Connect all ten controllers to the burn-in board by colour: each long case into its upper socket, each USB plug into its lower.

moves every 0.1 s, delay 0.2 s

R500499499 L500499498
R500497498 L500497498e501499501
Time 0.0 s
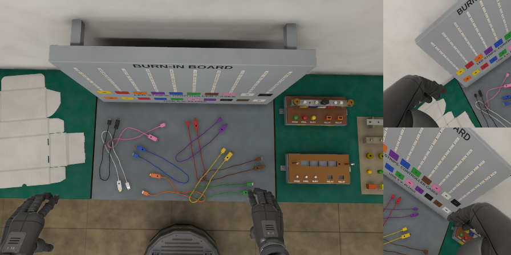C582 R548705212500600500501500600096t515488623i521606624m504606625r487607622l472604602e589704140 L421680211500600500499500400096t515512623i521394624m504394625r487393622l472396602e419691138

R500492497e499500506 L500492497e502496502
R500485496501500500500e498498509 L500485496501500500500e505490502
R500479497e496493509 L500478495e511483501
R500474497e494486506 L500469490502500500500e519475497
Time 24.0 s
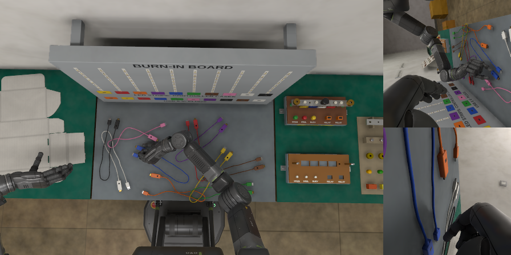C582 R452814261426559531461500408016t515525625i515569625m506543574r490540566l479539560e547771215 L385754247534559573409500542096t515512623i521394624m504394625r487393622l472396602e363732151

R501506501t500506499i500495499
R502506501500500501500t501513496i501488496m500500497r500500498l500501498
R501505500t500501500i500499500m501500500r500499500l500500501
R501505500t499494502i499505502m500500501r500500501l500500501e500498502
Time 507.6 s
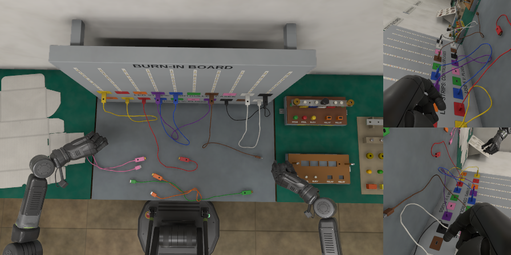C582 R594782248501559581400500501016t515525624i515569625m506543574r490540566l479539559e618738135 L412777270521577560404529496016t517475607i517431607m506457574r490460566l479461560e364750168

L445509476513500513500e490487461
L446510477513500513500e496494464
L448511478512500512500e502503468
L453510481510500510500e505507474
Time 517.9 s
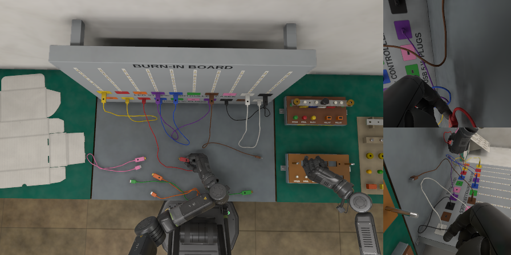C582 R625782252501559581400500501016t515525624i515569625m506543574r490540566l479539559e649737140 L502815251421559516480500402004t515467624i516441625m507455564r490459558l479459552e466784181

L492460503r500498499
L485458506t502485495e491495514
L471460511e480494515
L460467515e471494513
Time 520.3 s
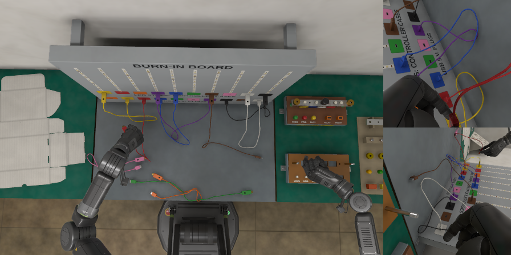C582 R625782252501559581400500501016t515525624i515569625m506543574r490540566l479539559e649737140 L443776277456575550411473462004t518467624i516441625m507455562r490457556l478458551e407759185

L488487523512517493500t500486495
L488491527512516492500
L490498529512515492500
L493505530511514492500
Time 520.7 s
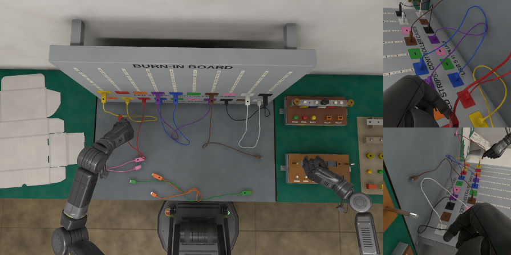C582 R625782252501559581400500501016t515525624i515569625m506543574r490540566l479539559e649737140 L438771286476569569403485481005t517468624i516440625m507455562r490456555l478458551e402755182

L496511527509511493500
L499513523506508495500
L500512518504504498500
L500510513
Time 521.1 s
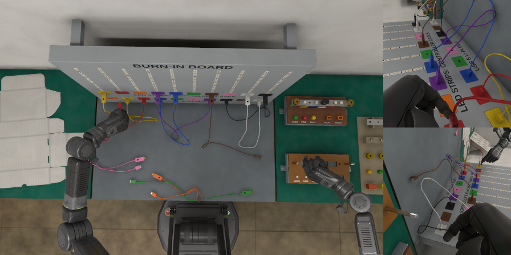C582 R625782252501559581400500501016t515525624i515569625m506543574r490540566l479539559e649737140 L436774299496560580400498497005t517468624i516440625m507455562r490456555l478458551e407757187

L500506507
L500502503500500500500
hold
hold
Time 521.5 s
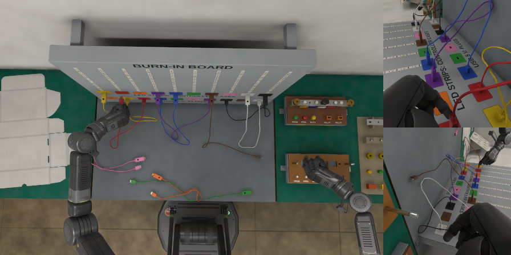C582 R625782252501559581400500501016t515525624i515569625m506543574r490540566l479539559e649737140 L436777302498558581400498499005t517468624i516440625m507455562r490456555l478458551e409758190

hold
hold
hold
hold
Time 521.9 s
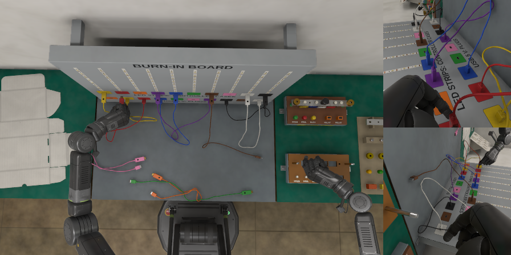C582 R625782252501559581400500501016t515525624i515569625m506543574r490540566l479539559e649737140 L436776302498558581400498499005t517468624i516440625m507455562r490456555l478458551e410758190

hold
hold
hold
L499499503500502499500
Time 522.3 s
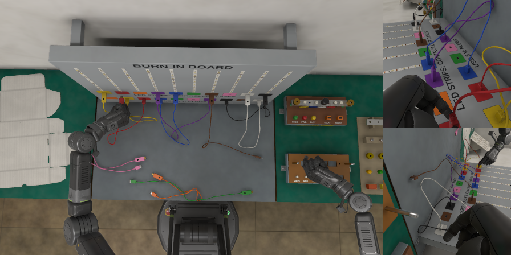C582 R625782252501559581400500501016t515525624i515569625m506543574r490540566l479539559e649737140 L436777302498558581400498499005t517468624i516440625m507455562r490456555l478458551e410758190

L498499506501504498500t500485496
L499499508501504497500
L499499507501503498500
L500499506501502499500
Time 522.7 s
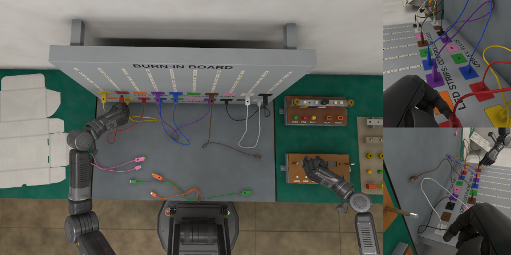C582 R625782252501559581400500501016t515525624i515569625m506543574r490540566l479539559e649737140 L436776304501558582400500502005t516468624i516441625m507455562r490456555l478458551e410758192

L499499505
L499500504500501503500
L499499504500501506500
L500500504500501509500t501481493i502518493
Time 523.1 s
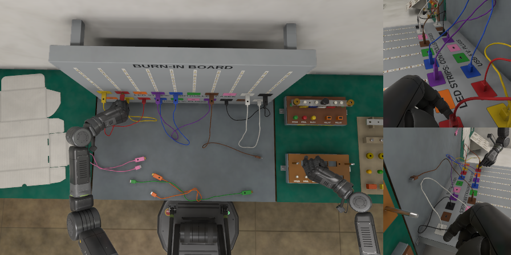C582 R625782252501559581400500501016t515525624i515569625m506543574r490540566l479539559e649737140 L436776306504557582400501505005t516468624i517441625m507455562r490456555l478458551e412757195

L500500505501502509500t502477492i503521492
L499500505501502501500t502474490i504524490
L498500506500501494500t503471488i505527488
L499500507500501497500t503468486i504530485
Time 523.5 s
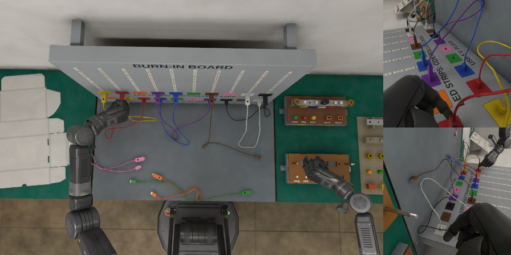C582 R625782252501559581400500501016t515525624i515569625m506543574r490540566l479539559e649737140 L436776307500557582401490507005t516468624i517441625m507455562r490456555l478458551e412756196

L500500508500500504500t503467485
L500500509501500501500i506530485
L499500510500500495500
L499500511501500496500
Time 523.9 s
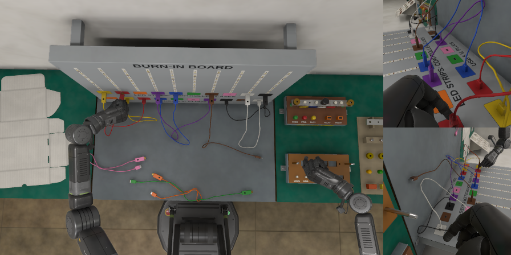C582 R624782252501559581400500501016t515525624i515569625m506543574r490540566l479539559e649737140 L436776307502558582401492508005t516468624i516441625m507455562r490456555l478458551e412755197

L500500511501499501500t503468486i506532484
L501500511
hold
hold
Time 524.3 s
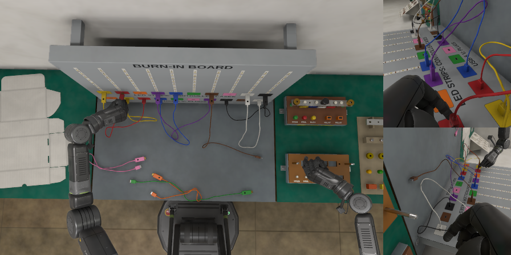C582 R624782251501559581400500501016t515525624i515569625m506543574r490540566l479539559e649737140 L436776307504558582401495509005t517468624i516442625m507455562r490456555l478458551e413755198

hold
L500500503
L500500496
L500500494500497496500
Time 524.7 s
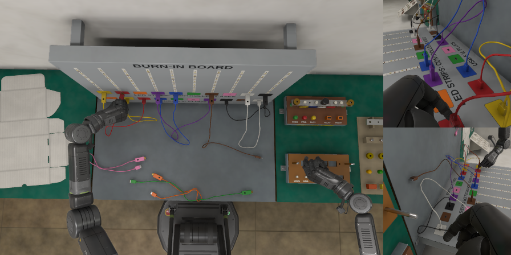C582 R625782251501559581400500501016t515525624i515569625m506543574r490540566l479539559e649737140 L436776307504558582401494509005t518469624i516443625m507455562r490456555l478458551e413755198

L499500494500496493500
L499499495500496494500t502471487i506529485
Lt501479492i504522490
Lt500485495i503515494
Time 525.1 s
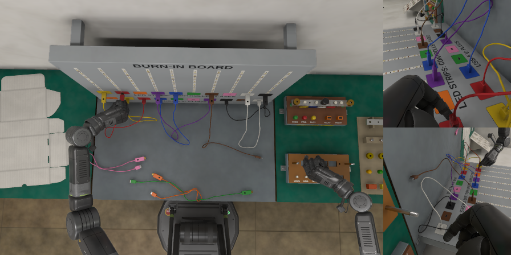C582 R625782253501559581400500501016t515525624i515569625m506543574r490540566l479539559e649737140 L436776306504557582400500505005t517468624i516442625m507455562r490456555l478458551e412757195

L499500499
Lt501485495
hold
hold
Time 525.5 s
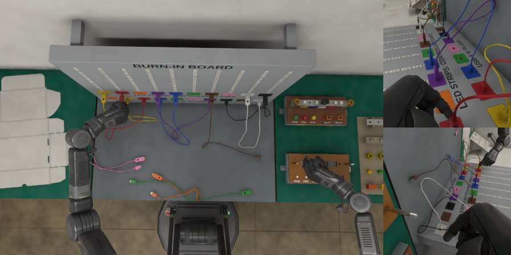C582 R625782252501559581400500501016t515525624i515569625m506543574r490540566l479539559e649737140 L436776305504557582400501504006t516469624i517441625m507455562r490456555l478458551e412758193

L500500501500498499500
L502500502500495497500
L502500503500495497500
L500499504t503485495
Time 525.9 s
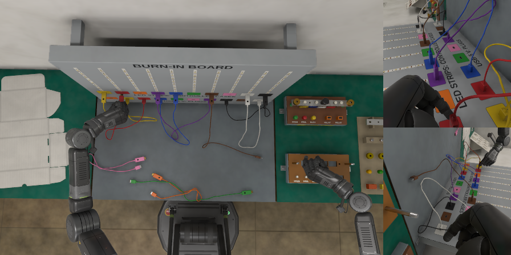C582 R625782252501559581400500501016t515525624i515569625m506543574r490540566l479539559e649737140 L436776305503557582400502502006t516469624i517441625m507455562r490456555l478458551e412758193

hold
L500499502
L501499501
L501499501
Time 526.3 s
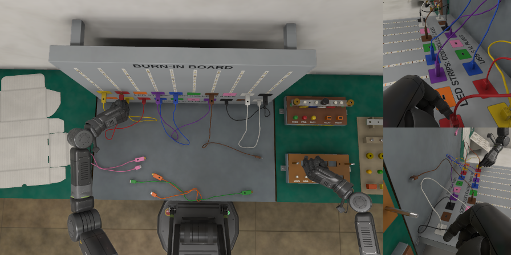C582 R625782252501559581400500501016t515525624i515569625m506543574r490540566l479539559e649737140 L436776306501557582400504499006t518469624i517441625m507455562r490456555l478458551e412759193

L500500501500500501500
L500501501
L499501501500500502500
L498500501500501504500
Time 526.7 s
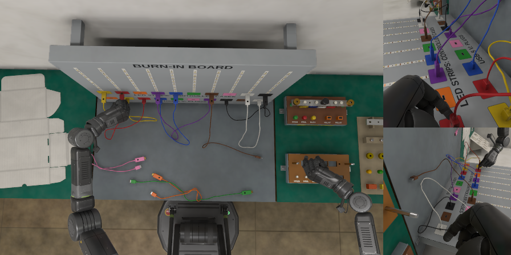C582 R625782252501559581400500501016t515525624i515569625m506543574r490540566l479539559e649737140 L437776307501557582400503499006t518469624i517441625m507455562r490456555l478458551e413758194

L498499502501501507500
L499498503501502509500t501483495i502518493
L498499504500502504500t502479493i503521491
L497499505500502495500t502476491i504524489
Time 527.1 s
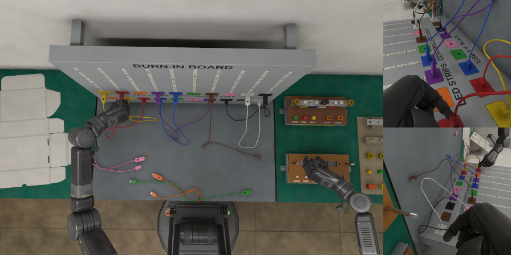C582 R625782252501559581400500501016t515525624i515569625m506543574r490540566l479539559e649737140 L436777307498557582400497500006t519469624i517441625m507455562r490456555l478458551e412758194

L497501505500501493500t501473490i504527487
L498500505500500498500t501470488i503531484
L498500505500500502500t501469486i506532483
Lt501469486
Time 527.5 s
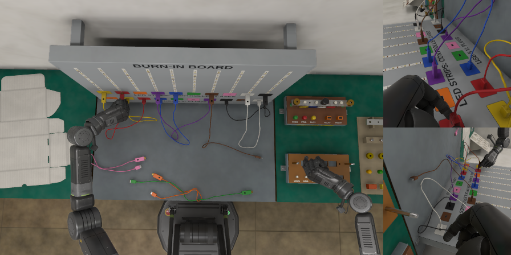C582 R625782252501559581400500501016t515525624i515569625m506543574r490540566l479539559e649737140 L436776307502557582400500503005t520468624i516442625m507455562r490456555l478458551e413757196

hold
hold
hold
hold
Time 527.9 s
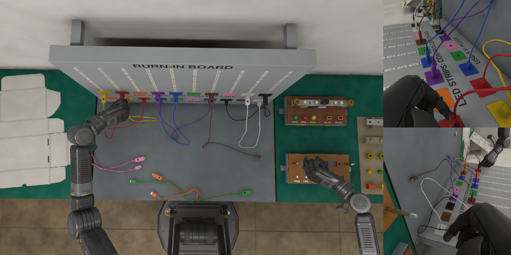C582 R625782252501559581400500501016t515525624i515569625m506543574r490540566l479539559e649737140 L437776307501557582400497503004t520467624i516442625m507455562r490456555l478458551e413757196

L500500504501497507500
L502500503501495511500
L500500503501496504500
L497500503500498492500
L496500503500499484500
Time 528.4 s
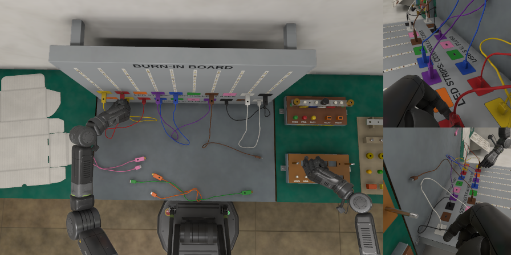C582 R625782252501559581400500501016t515525624i515569625m506543574r490540566l479539559e649737140 L437776307495556582401490500004t520467624i516442625m507455562r490456555l478458551e412757195

L495500503500499483500t500470486
L496499503500500485500
L496499503500500490500
L498499503501500501500
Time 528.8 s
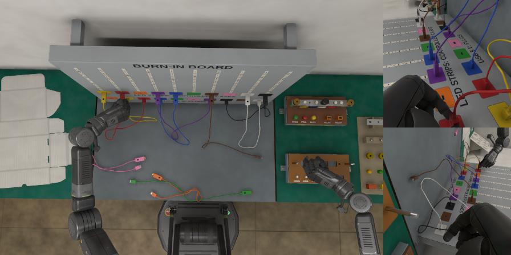C582 R625782252501559581400500501016t515525624i515569625m506543574r490540566l479539559e649737140 L437776307502557582400505499004t518467624i516441625m507455562r490456555l478458551e413758195

L500500503501499510500
L500499503501499512500
L499499503500500510500
L499499503
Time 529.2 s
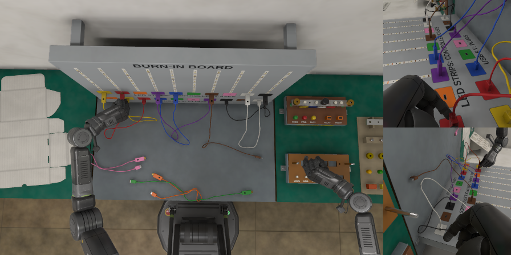C582 R625782252501559581400500501016t515525624i515569625m506543574r490540566l479539559e649737140 L437776307503557582400506499004t517467624i516441625m507455562r490456555l478458551e413759194

hold
L498500503
hold
hold
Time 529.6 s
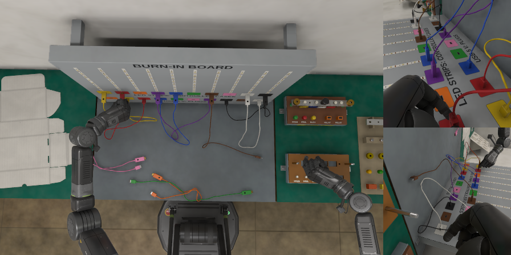C582 R625782252501559581400500501016t515525624i515569625m506543574r490540566l479539559e649737140 L437776307498557582400497499004t518467624i516441625m507455562r490456555l478458551e412757195

L498500504500501502500
L497500505500503504500
L496500505500503502500t501471487i507533482
L496500506501501498500
L497500506501500497500
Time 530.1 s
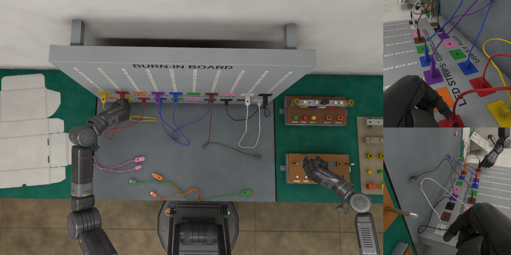C582 R625782252501559581400500501016t515525624i515569625m506543574r490540566l479539559e649737140 L437776307498557582400495501004t519467624i516441625m507455562r490456555l478458551e412757196

hold
hold
L498500506500499502500
L498500508500499503500
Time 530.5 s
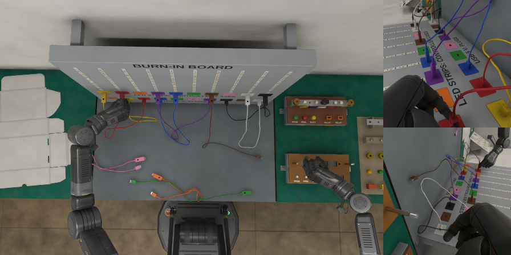C582 R625782252501559581400500501016t515525624i515569625m506543574r490540566l479539559e649737140 L437776308501557582400497503004t519467624i516441625m507455562r490456555l478458551e413757196

L498500509500499501500
L497501508500500497500
hold
L497500506
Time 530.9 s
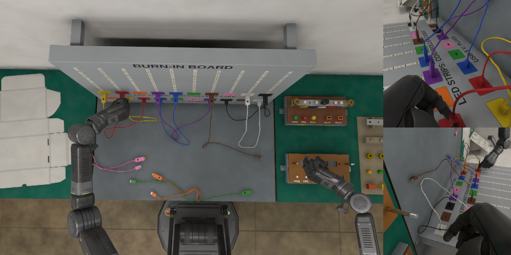C582 R625782252501559581400500501016t515525624i515569625m506543574r490540566l479539559e649737140 L437776309499557582400494503004t519467624i516441625m507455562r490456555l478458551e413756197

Lt500471488
hold
hold
L498500502501497496500
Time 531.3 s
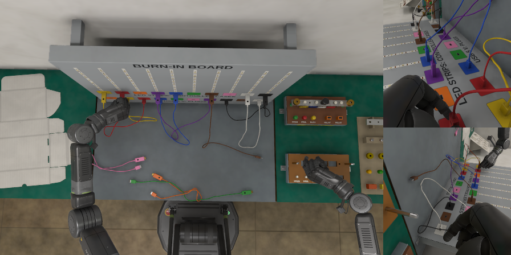C582 R625782252501559581400500501016t515525624i515569625m506543574r490540566l479539559e649737140 L437776309501557582400497503004t519467624i516441625m507455562r490456555l478458551e414756198

L499500498501495493500
L499500499500496493500
L499499501
Lt501477492i505527487
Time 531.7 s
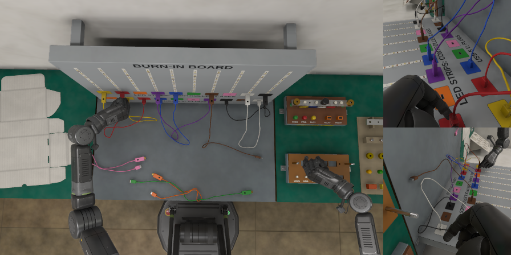C582 R625782252501559581400500501016t515525624i515569625m506543574r490540566l479539559e649737140 L437776308501557582400501500005t517468624i516442625m507455562r490456555l478458551e413758196

Lt501476491i505528486
Lt502472489i506531484
Lt503468487i506533482
hold
